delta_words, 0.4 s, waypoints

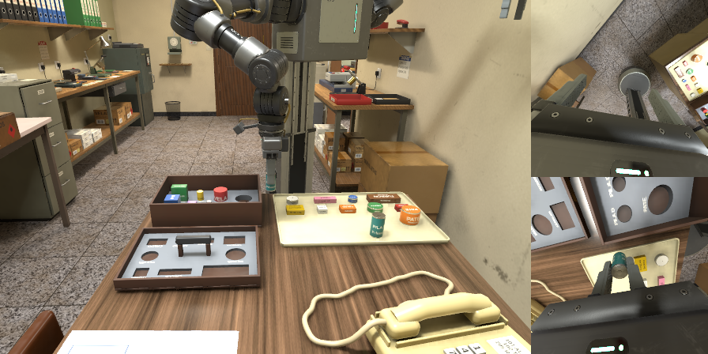R 15 349 863, 0 100 0, -5 0 100, 25. L 817 -78 1254, 0 100 0, -80 0 -60, 110. Base. Camera 489, 0 37 93, 100 0 0

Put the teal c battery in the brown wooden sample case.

R left 125 down 19 away 22 tipaway 0 close 8 L right 0 B500500500
